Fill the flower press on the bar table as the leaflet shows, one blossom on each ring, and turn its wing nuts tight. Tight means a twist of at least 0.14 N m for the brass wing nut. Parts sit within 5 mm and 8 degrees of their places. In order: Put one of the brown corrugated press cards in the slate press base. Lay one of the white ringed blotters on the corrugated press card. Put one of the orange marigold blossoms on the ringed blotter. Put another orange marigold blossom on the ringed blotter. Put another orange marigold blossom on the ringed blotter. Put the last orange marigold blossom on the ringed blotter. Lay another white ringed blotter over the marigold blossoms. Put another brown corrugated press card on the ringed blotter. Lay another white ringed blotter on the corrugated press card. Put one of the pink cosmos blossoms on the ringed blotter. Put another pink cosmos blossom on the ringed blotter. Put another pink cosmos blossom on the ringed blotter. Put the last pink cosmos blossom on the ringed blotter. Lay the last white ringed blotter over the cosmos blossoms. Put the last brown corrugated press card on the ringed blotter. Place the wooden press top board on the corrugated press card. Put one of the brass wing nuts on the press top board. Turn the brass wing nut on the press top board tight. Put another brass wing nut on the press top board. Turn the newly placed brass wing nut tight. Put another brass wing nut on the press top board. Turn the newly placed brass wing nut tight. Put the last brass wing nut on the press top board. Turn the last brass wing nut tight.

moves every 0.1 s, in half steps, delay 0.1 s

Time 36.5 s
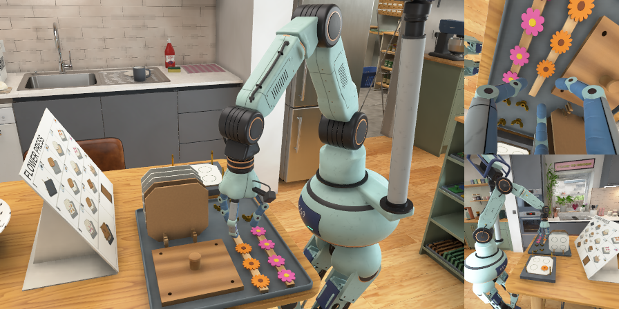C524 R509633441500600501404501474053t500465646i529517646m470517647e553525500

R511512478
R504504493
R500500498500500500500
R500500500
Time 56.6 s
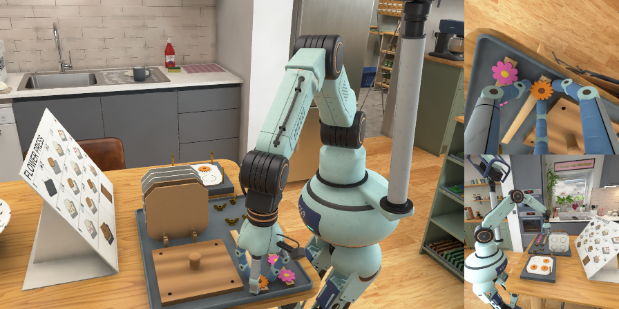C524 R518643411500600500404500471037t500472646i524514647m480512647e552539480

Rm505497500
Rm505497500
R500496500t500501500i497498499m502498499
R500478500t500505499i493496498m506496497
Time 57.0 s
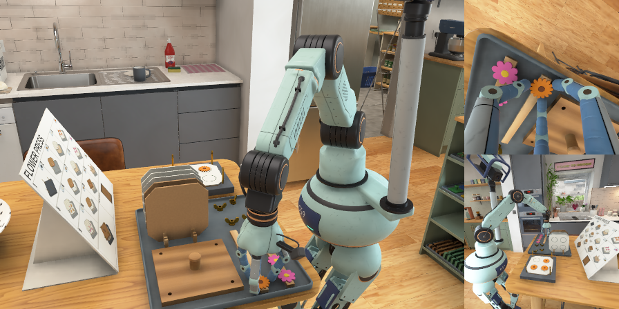C524 R518643411500600500404500471036t500471646i525515647m483510647e552539480

R499460506t500508497i489493495m509494494
R491448535i490494496
R482444568m508496496
R479444594t500508498
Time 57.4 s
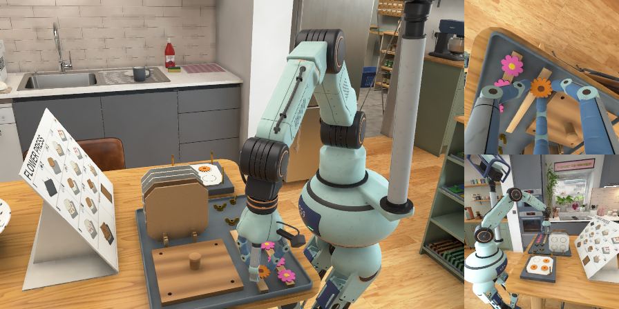C524 R517634416500600500404500471032t500472646i523513646m485509646e553532488

R483448613
R495460624t500509497i490493496m508495496
R505472626
R513486627
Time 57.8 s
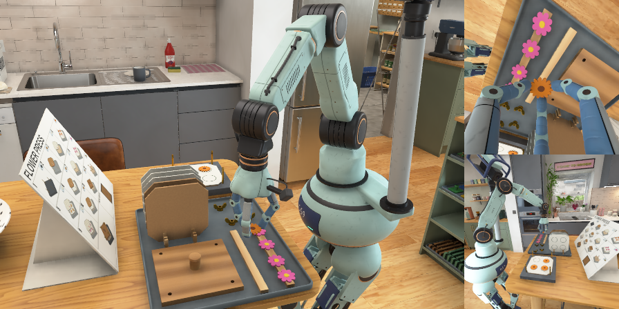C524 R514624438499600500404499471032t500472646i523514646m485509646e557522503

R520494631
R520498629
R518500632
R504500629
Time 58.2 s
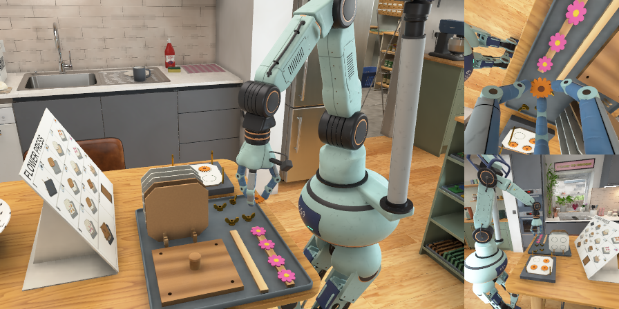C524 R518622470499600499404499471032t500472646i523514646m485509646e570512525

R488500628502500498500
R465500621
R444502613
R422502602502500500500
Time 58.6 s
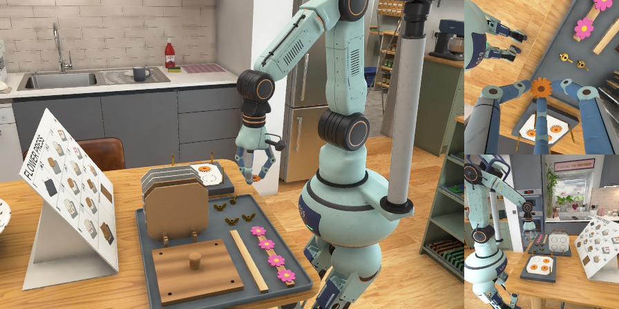C524 R515622494500600499404500471032t500472646i523514646m485509646e576510532

R406500591
R403500574
R410502561
R428502544
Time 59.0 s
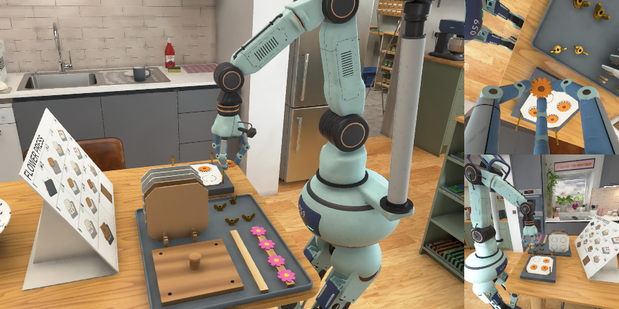C524 R495622516500600499404500471032t500472646i523514646m485509646e564513531

R449502530
R472500517i491492496m507496497
hold
hold
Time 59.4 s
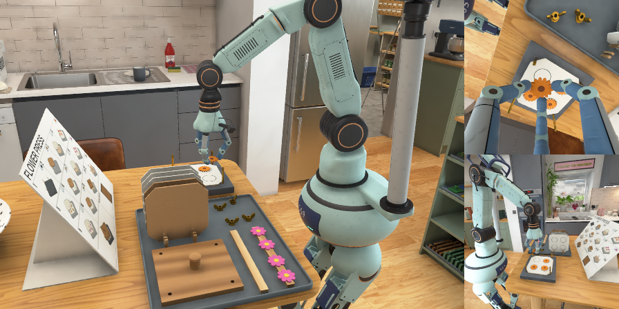C524 R485622522500600500404500471032t500472646i523514646m485509646e559514531

hold
hold
R495522505
R490544508
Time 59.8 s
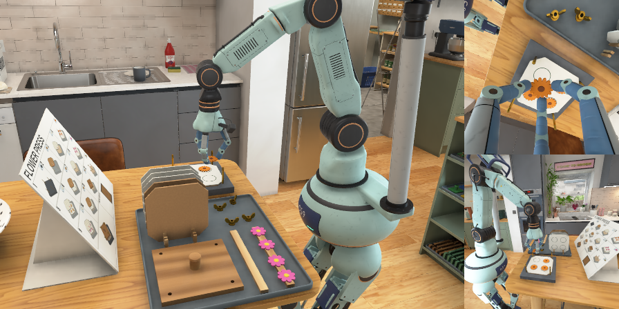C524 R485623521500600500404500470032t500472646i523513646m485509646e558515531

R491554506
R498554502
R502542500
R502528500t500507498i493494497m505496498
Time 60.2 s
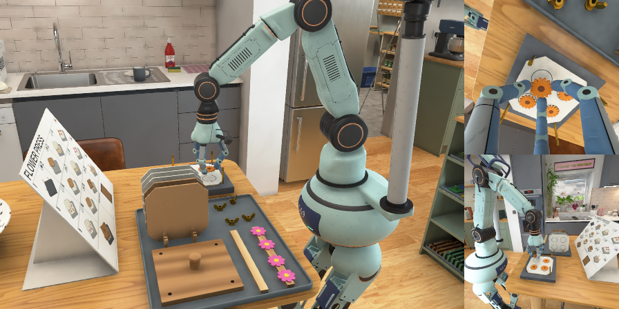C524 R484634523500600500404500471032t500472646i523513646m485509646e551517530

R500514500t500502499i498498499m502499499
R500506500t500499500i501501500m499501500
Rt500497500i503502500m497502500
Rt500496500i503502500m497502500
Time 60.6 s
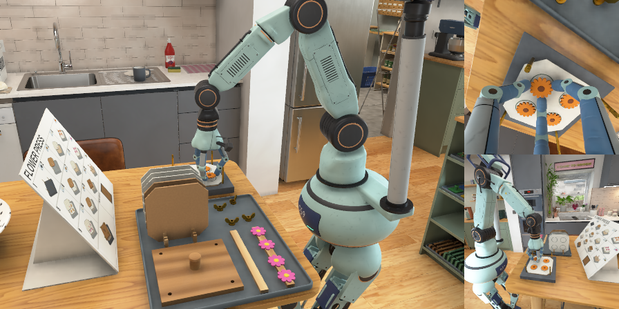C524 R484637523500600500404500471035t500471646i524514646m484510646e550518530

hold
Rt500499500i501500500m492505500
Rt500502500m492504500
Rt500502500
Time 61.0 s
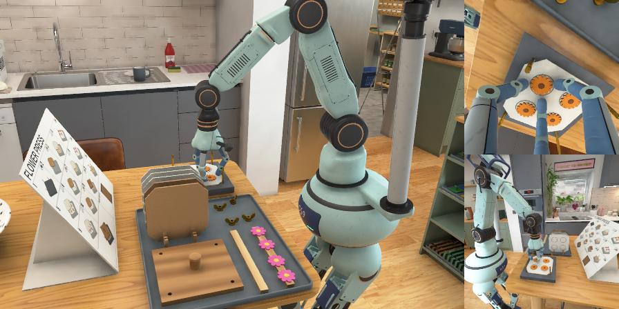C524 R484637523500600500404500471042t500468646i526516646m479513646e550518530

Rm496502500
hold
hold
R500484500
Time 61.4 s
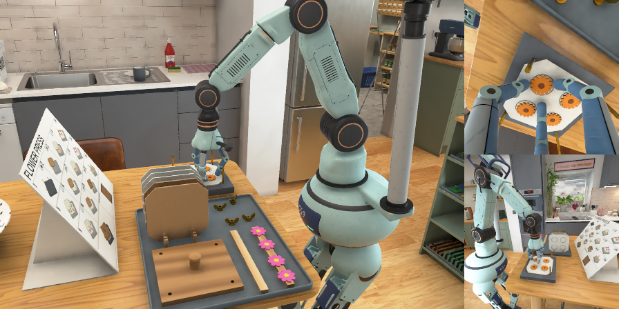C524 R484637523500600500404500471045t500469646i527515646m474515646e550518530

R500468500
R500454500
R500446500
R500448500
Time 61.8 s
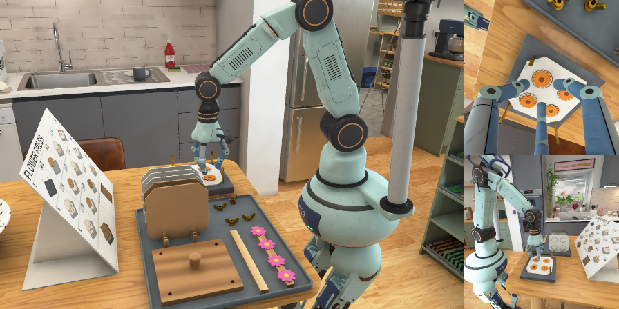C524 R484627523499600500404500471045t500469646i527515646m473516646e556515531

R500462500
R498480500
hold
hold
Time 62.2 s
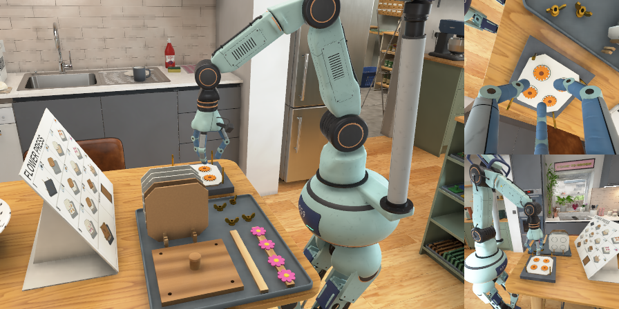C524 R484622523500600500404500471045t500469646i527515646m473516646e558514531

hold
hold
R498482498498488500500t500511500i491495500m509494500
R497458495498474500500t500502499i497498499m503498499
R497434493500460500500t500503500i497498500m503498500
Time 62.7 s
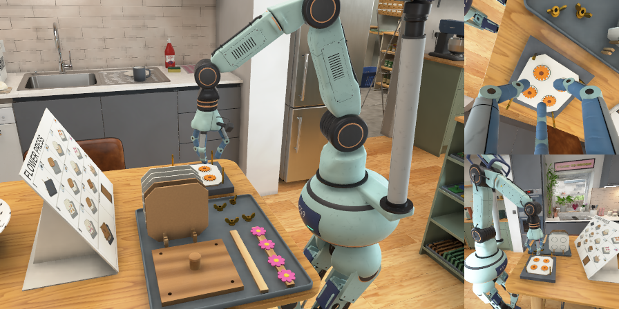C524 R484619522500600500407500464037t500474646i523514646m476514647e560514531

R495420487500448500500t500504500i496498500m504498500
R486420467500434500500t500503501i497498501m503498501
R475430444500424498500t500504500m504498500
R462458417500422498500t500501500i499499500
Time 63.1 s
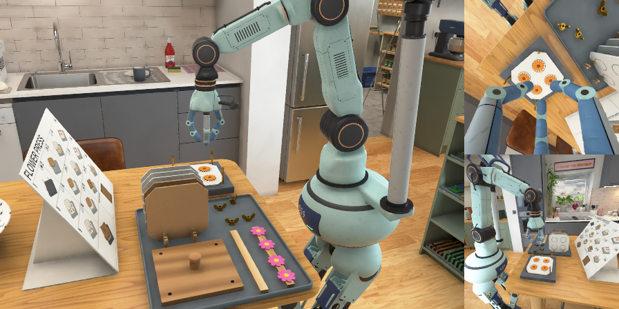C524 R482604518499600500425499433030t500477646i520512646m480512647e563513531

R453488392500420500500t500505498i494497497m506497497
R448502385500422500500t500501500i497499499m502499499
R450502386498422500500t500504499i494497498m505497498
R456504397498432500500t500505498i492495497m507496497
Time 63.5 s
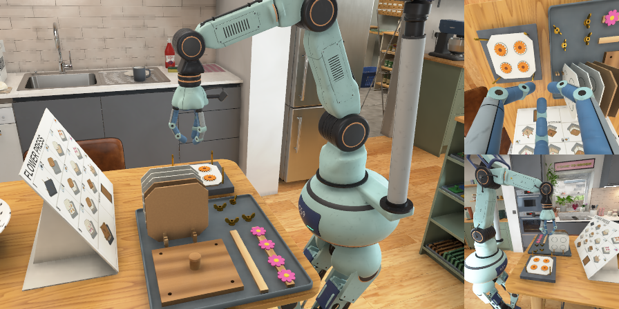C524 R471599494500600501483501401022t500480646i516509645m484509645e549519522

R463504411498442500500t500498500i502501501m497501501
R471502435498456502500t500501500i500499500m500500501
R479502453498468502500t500497502i506503503m495503503
R489502475498484502500
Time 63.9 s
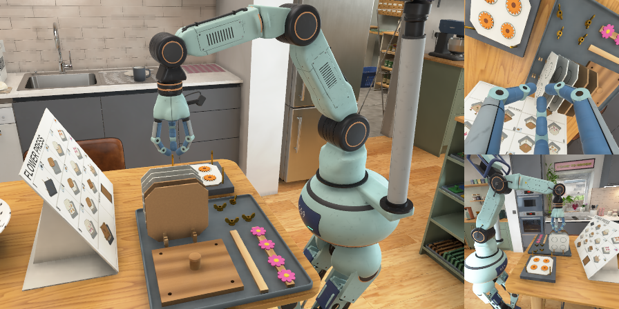C524 R464599478500600501521501402019t500481645i514508645m485509645e542525516

hold
hold
R500498500500500500500
R500500500
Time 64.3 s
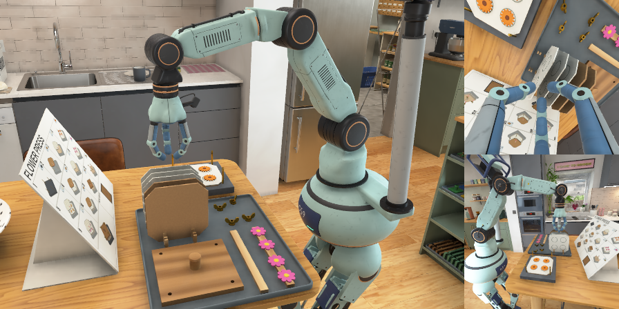C524 R463599475500600500528500404023t500480646i517510647m483510646e540527514

hold
hold
hold
R500516500500498500500
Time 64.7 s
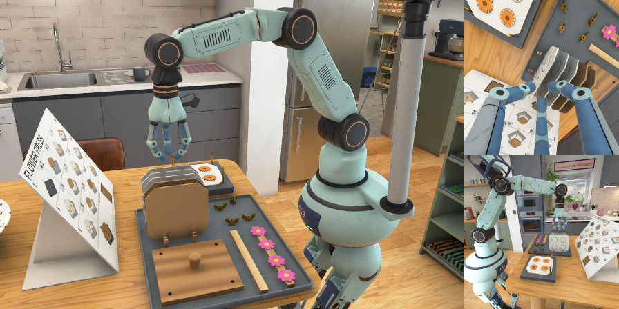C524 R463599475500600500528500404023t500480646i517510647m483510646e540527514

R500530502500496500500
R500534502
R500532502t500505500i495498500m504498500
R500532500
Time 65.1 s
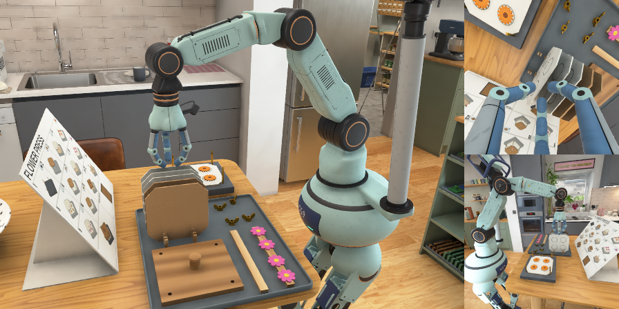C524 R463606475500600500529500404022t500481646i517510647m483510647e539527514

R500528500i495498500
R500518500t500505500i495497500m504497500
Rt500504500i496497500m504497500
Rt500504500i495497500m504497500
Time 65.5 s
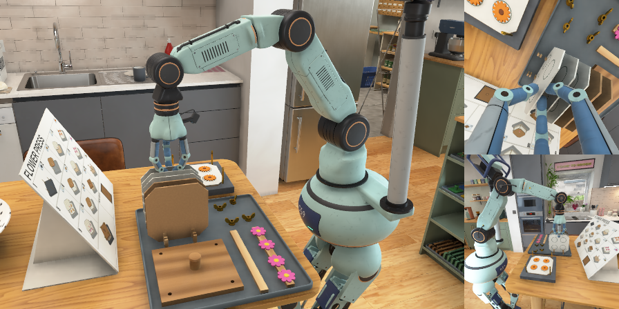C524 R463610475500600500529500404010t500487646i511507647m488507647e538528513

Rt500505500i495497500m505497500
Rt500505500i495497500m505498500
Rt500499500i499499500m505497500
Ri500499499m505496499
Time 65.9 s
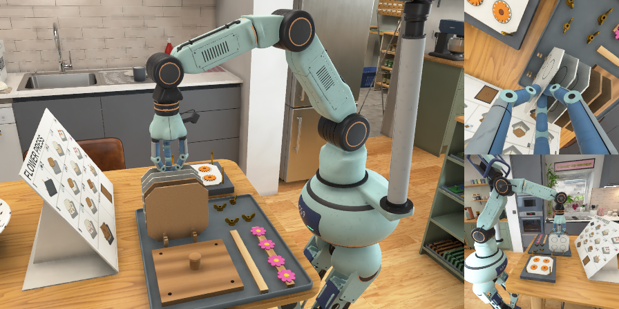C524 R463610475500600500529500404003t500490648i508505648m492506648e538528513

Rt500506497i493495495m505496496
Rt500511495i488493493m510494493
Rt500515493i484491490m513492490
R500496500t500512494
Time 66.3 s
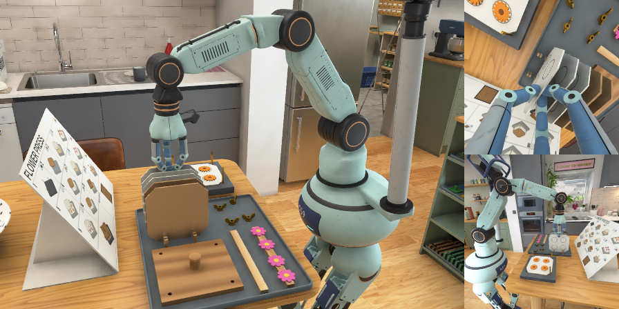C524 R463610475500600500529500404001t500490647i506504646m494504646e538528513

R500476500t500512494
R504454501500502500500
R523444507502518498500
R546444514506536499500
